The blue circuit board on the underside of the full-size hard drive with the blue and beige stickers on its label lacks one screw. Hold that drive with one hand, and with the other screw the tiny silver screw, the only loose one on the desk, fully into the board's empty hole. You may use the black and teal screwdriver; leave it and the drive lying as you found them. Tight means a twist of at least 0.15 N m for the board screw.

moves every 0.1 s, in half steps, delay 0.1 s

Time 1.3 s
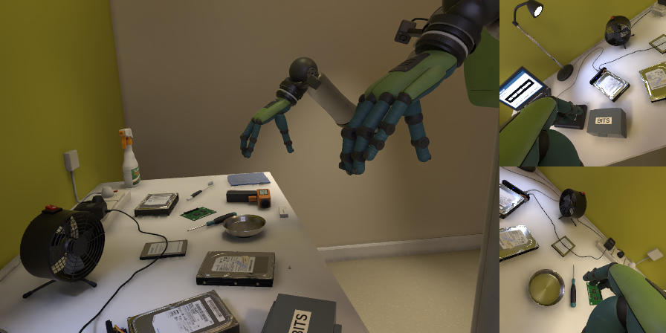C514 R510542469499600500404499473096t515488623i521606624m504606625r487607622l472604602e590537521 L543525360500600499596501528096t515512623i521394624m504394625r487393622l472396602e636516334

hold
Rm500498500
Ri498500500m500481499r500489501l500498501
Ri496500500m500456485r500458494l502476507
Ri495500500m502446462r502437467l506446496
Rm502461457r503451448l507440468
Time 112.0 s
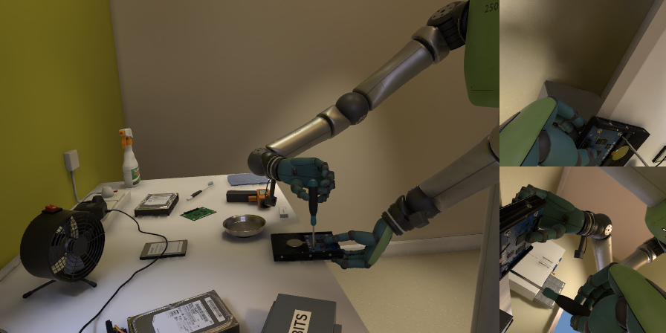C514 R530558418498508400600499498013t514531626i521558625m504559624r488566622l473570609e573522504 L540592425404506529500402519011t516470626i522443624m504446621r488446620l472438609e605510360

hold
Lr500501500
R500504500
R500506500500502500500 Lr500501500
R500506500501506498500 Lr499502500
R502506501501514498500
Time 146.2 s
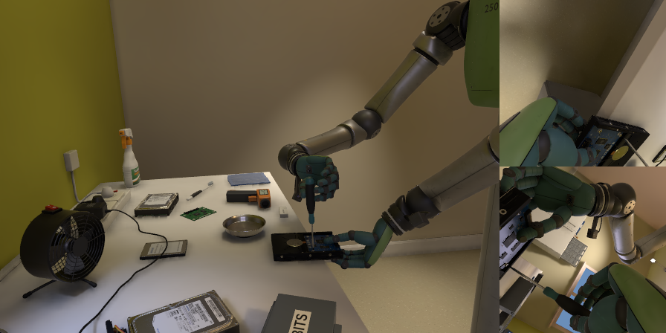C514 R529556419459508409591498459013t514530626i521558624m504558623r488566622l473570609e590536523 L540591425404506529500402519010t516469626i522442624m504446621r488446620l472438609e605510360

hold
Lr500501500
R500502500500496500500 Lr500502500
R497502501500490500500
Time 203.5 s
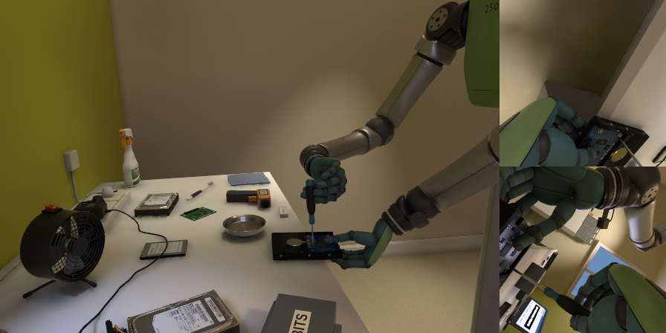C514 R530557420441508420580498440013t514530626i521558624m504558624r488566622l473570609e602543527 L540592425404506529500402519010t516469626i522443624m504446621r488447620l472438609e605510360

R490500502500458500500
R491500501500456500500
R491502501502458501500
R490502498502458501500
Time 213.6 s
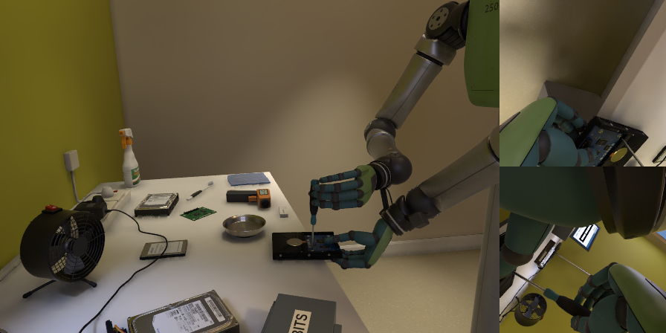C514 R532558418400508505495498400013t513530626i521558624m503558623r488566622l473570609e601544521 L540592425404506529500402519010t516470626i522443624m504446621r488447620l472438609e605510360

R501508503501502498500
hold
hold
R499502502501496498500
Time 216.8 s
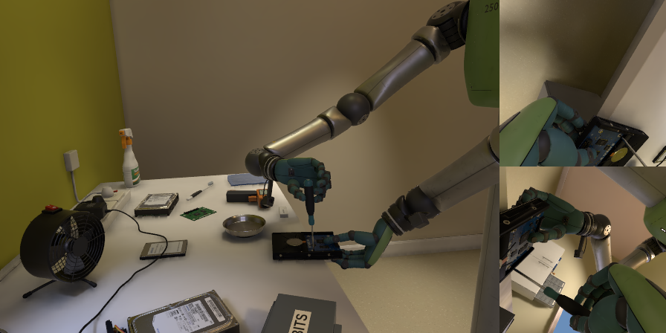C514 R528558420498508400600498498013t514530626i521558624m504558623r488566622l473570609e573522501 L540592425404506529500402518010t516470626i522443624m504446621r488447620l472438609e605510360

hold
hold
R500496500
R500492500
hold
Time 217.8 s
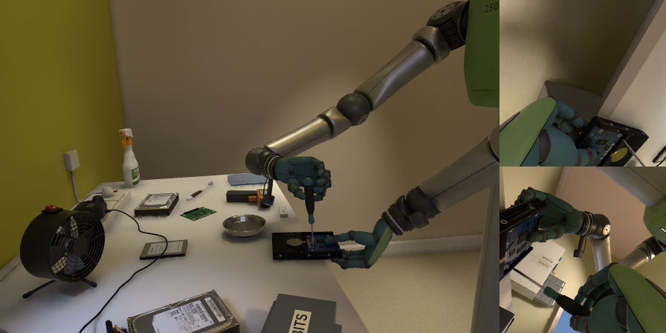C514 R528557420498509400600498498013t514530626i521558624m504558623r488566622l473570609e573522502 L540592425404506529500402518010t516470626i522443624m504446621r488447620l472438609e605510360

hold
hold
R497500503
hold
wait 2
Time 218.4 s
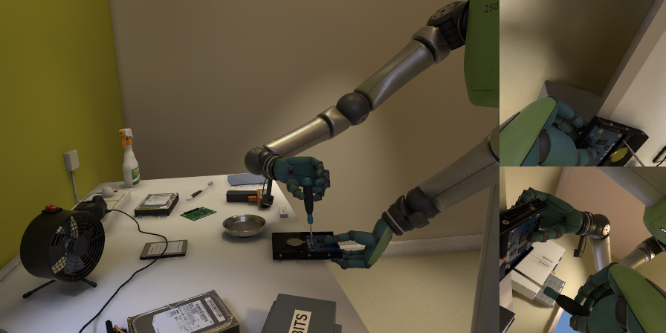C514 R528557420498509400600498498013t514530626i521558624m504558623r488566622l473570609e573522502 L540592425404506529500402518010t516470626i522443624m504446621r488447620l472438609e605510360

R498500499
R498502499
R498502499
hold
hold
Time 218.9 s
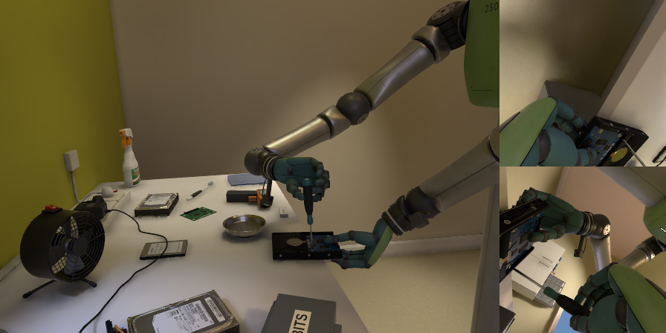C514 R528558420498509400600498498013t514530626i521558624m504558623r488566622l473570609e573521501 L540592425404506529500402518010t516470626i522443624m504446621r488447620l472438609e605510360

R500502500500502500500
R503504499500512500500
R506504500500522500500
R507502503500526500500
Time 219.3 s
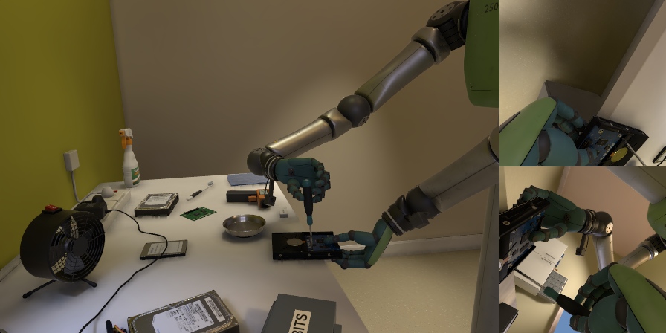C514 R528558420492509401600498491013t514530626i521558624m504558623r488566622l473570609e574524504 L540592425404506529500402518010t516470626i522443624m504446621r488447620l472438609e605510360

R506502502500526500500
R504502502500516500500
hold
hold
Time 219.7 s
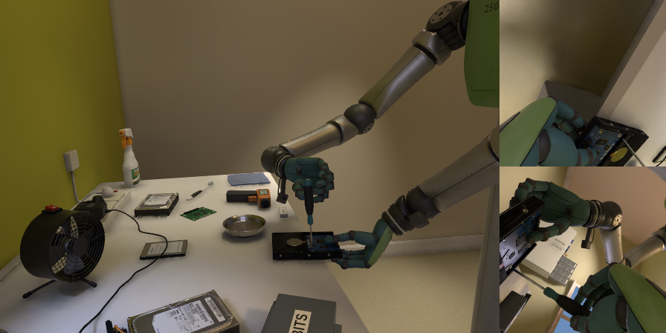C514 R528558421478509403597498477013t514530626i521558624m504558623r488566622l473570609e582531515 L540592425404506529500402519010t516470626i522443624m504446621r488447620l472438609e605510360

hold
R500504500500504500500
R502506501500510500500
R504508502500512500500
R504510500500516500500
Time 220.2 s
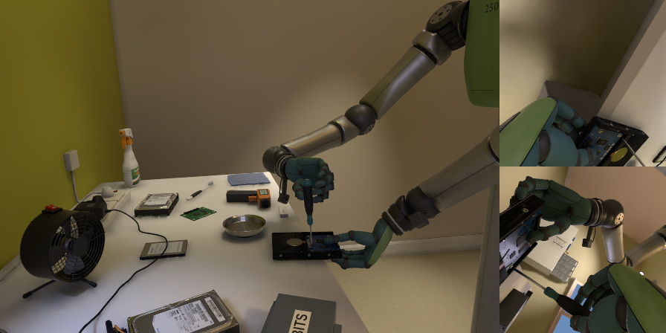C514 R528558421474509404597498474013t514530626i521558624m504558623r488566622l473570609e583532516 L540592425404506529500402518010t516470626i522443624m504446621r488447620l472438609e605510360

R507510499500526500500
R509508499500536500500
R509508499500540500500
R510508498502542501500
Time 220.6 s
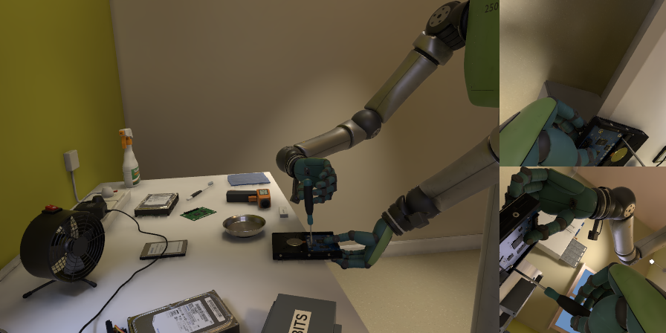C514 R529558421457508410590498456013t513530626i521558624m503558623r488566622l473570609e591537523 L540592425404506529500402519010t516470626i522443624m504446621r488447620l472438609e605510360

R510508498503544499500
R510508496500546500500
R509508495500546500500e559526510
R509508493500546500500
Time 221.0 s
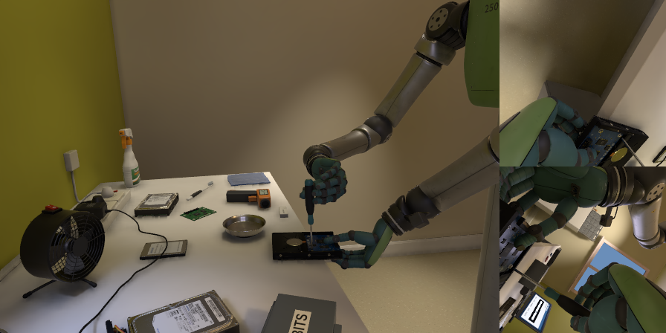C514 R529558420430508429572498430013t513530626i521558624m503558623r488566622l473570609e603543530 L540592425404506529500402519010t516470626i522443624m504446621r488447620l472438609e605510360

R509510493502546501500
R509508493502544501500
R507506494500540500500e434454533
R505506498500536500500e437460517
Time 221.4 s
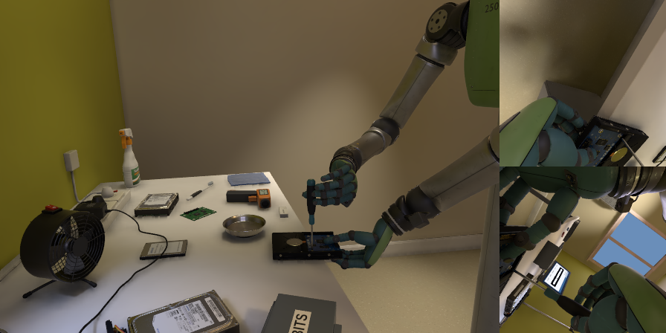C514 R530558420411508455545499410013t513530626i521558624m503558623r488566622l473570609e607544533 L540592425404506529500402519010t516470626i522443624m504446621r488447620l472438609e605510360

R504508500500534500500e472488490
R507508494500536500500e498510469
R506506492503536499500e512522457
R505506493503528499500e516520463
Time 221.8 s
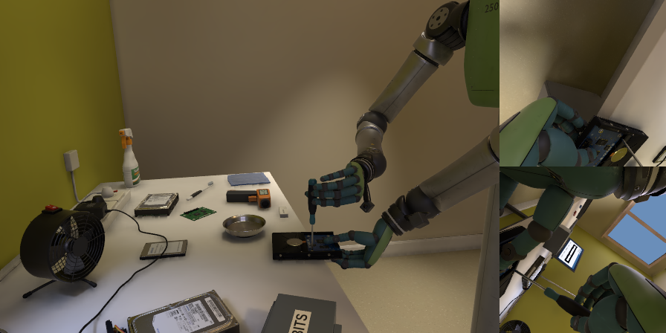C514 R531558420402508480519497402013t513530626i521558624m504558623r488566622l473570609e599539532 L540592425404506529500402519010t516470626i522443624m504446621r488447620l472438609e605510360

R502508496501518498500
R501508498500510500500
R499506502502500501500
R498502506501482498500
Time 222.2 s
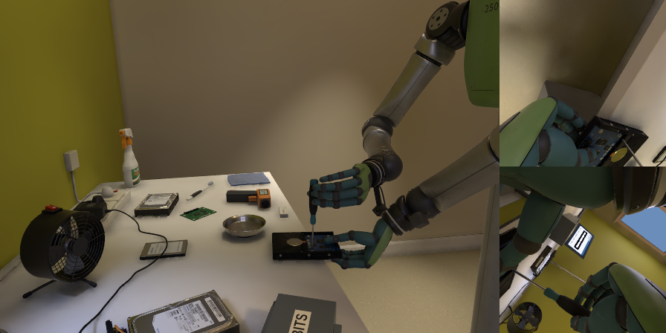C514 R532558419400508495505498400013t513530626i521558624m504558623r488566622l473570609e601543526 L540592425404506529500402519010t516470626i522443624m504446621r488447620l472438609e605510360

R497498507501472498500 Li499511496
R497496507501472498500
R496494505500474500500
R493494506499470502500
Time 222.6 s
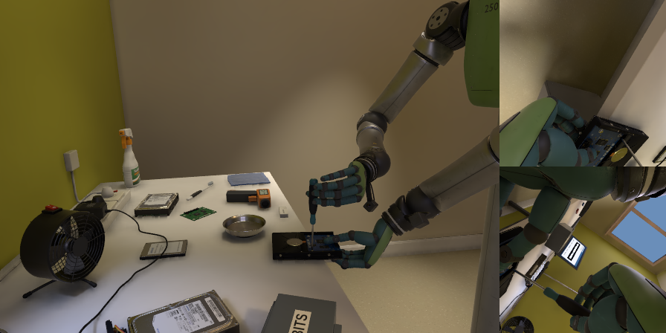C514 R532558420403509478522498402013t514530626i521558624m504558623r488566622l473570609e598539533 L540592425404506529500402518010t516470626i523443624m504446621r488447620l472438609e605510360

R494496504500466500500
R494500504501462498500e563542483
R492504508501452498500e560544467
R491504511501442498500e508516471
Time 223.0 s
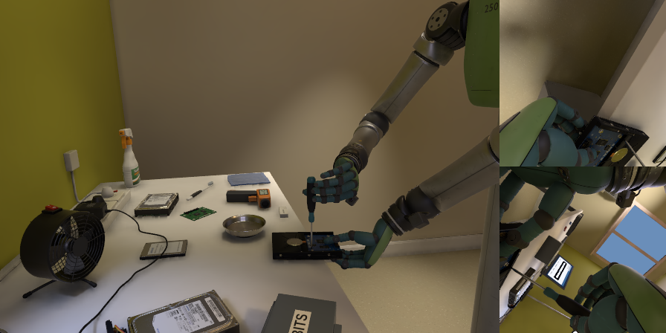C514 R530556420411508455545498411013t514530626i521558624m504558623r488566622l473570609e604541534 L540592425404506529500402518010t516470626i523444624m504446621r488447620l472438609e605510360

R487498510498436499500 Li498511495
R486498507498436499500 Lm501504498
R485498505500436500500
R486498503500434500500
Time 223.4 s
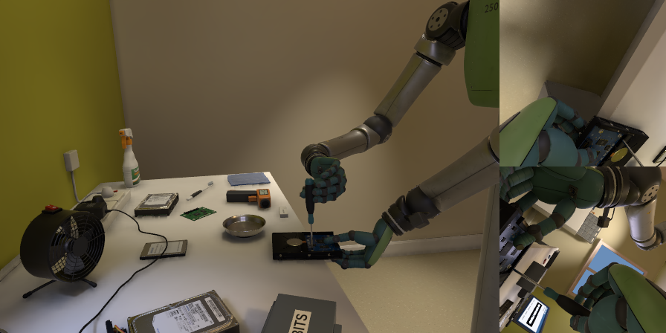C514 R529557421440509420580498440013t514530626i521558624m504558623r488566622l473570609e599541528 L540592425404506529500402518010t516470626i522444624m504446621r488447620l472438609e605510360

R485498500500438500500
R486500498500446500500
R488498497502456501500
R491498496502468501500
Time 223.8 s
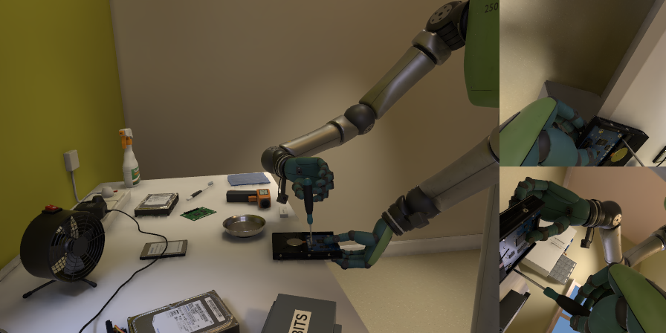C514 R528558421482508402598498482013t514530626i521558624m504558623r488566622l473570609e580530513 L540592425404506529500402518010t516470626i522444624m505446621r488447620l472438609e605510360

R493498497502482501500
R497498497502492501500
Lt500477493
hold
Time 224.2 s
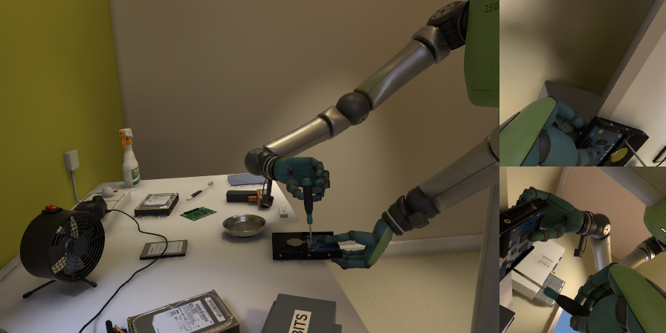C514 R528558420498508400600498498013t514530626i521558624m504558623r488566622l473570609e573521501 L540592425404506529500402518010t516470626i522444624m505446621r488447620l472438609e605510360

R497500501
hold
hold
R500500500
R500502500
